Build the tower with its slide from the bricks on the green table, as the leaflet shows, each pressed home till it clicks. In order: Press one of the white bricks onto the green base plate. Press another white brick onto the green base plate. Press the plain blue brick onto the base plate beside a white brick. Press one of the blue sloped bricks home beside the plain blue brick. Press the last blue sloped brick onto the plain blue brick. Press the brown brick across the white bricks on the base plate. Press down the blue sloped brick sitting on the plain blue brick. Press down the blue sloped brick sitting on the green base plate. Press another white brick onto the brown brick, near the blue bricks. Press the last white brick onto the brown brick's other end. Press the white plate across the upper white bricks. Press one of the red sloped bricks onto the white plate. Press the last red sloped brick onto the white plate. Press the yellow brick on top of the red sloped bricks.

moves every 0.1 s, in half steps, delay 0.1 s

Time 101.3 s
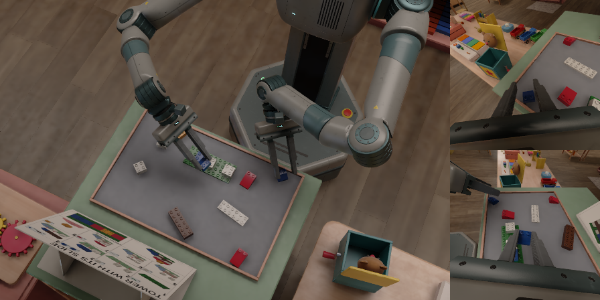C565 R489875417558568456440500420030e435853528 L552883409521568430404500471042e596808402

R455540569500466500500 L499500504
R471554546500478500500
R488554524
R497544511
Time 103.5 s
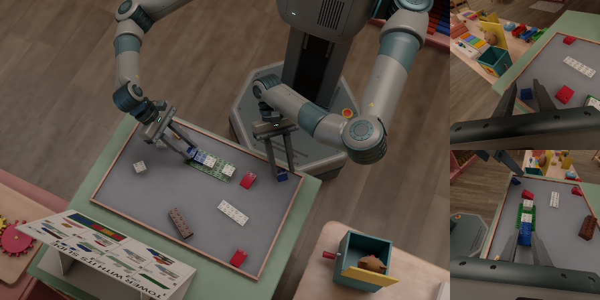C565 R482887428566568467455500410030e434855534 L551883409522568430405500470042e594808402

R506504498
R504504501
R502506501
R502508501501498502500
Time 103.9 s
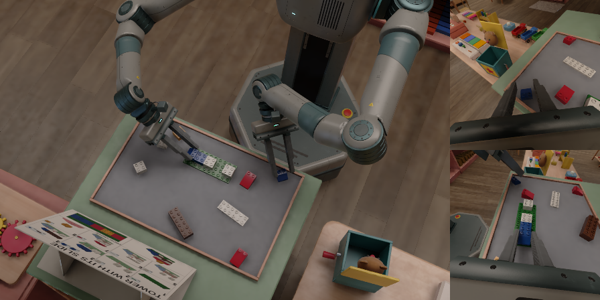C565 R482888428566568467455500410030e435856533 L551883409522568430405500470042e594808402

R502512501
R503520503503500503500
R503528503504500505500
R502524506
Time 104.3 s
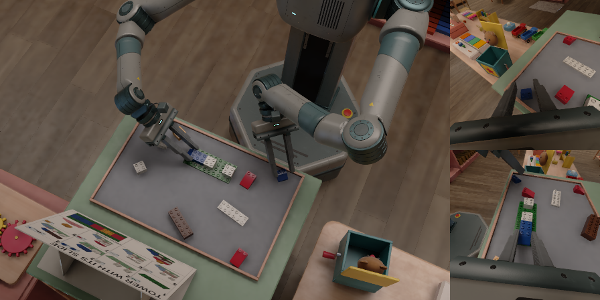C565 R482889428566568467456500410030e435856533 L552883410522568430405500470042e594808402

hold
hold
hold
hold
R503518503503500503500 L500506500e496496501
